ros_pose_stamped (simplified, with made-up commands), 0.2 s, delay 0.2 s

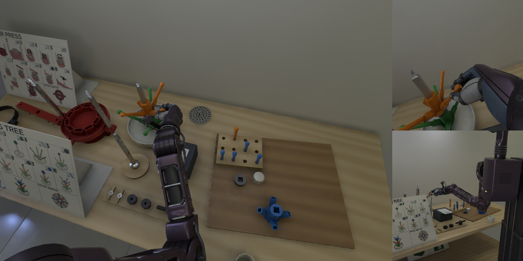R 390 -535 195, 88 1 -48, 4 -100 4, 4, tips 13 30 104, 20 46 105, 5 48 106, -8 35 47, -18 35 43. Base. Camera -42 -318 747, 43 -36 -83, -69 -72 -5
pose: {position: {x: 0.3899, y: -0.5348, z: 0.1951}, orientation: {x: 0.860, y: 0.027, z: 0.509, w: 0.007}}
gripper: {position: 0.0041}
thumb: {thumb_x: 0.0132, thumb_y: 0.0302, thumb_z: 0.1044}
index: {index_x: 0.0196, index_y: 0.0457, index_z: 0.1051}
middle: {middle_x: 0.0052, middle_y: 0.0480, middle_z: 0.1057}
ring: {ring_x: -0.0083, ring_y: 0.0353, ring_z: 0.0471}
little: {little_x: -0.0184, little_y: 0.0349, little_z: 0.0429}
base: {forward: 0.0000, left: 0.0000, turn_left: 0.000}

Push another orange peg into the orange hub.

pose: {position: {x: 0.3979, y: -0.5340, z: 0.1872}, orientation: {x: 0.860, y: 0.026, z: 0.509, w: 0.007}}
gripper: {position: 0.0000}
thumb: {thumb_x: 0.0122, thumb_y: 0.0412, thumb_z: 0.1004}
index: {index_x: 0.0189, index_y: 0.0422, index_z: 0.1033}
middle: {middle_x: 0.0053, middle_y: 0.0402, middle_z: 0.1019}
ring: {ring_x: -0.0083, ring_y: 0.0358, ring_z: 0.0470}
little: {little_x: -0.0181, little_y: 0.0349, little_z: 0.0429}
base: {forward: 0.0000, left: -0.0001, turn_left: 0.000}
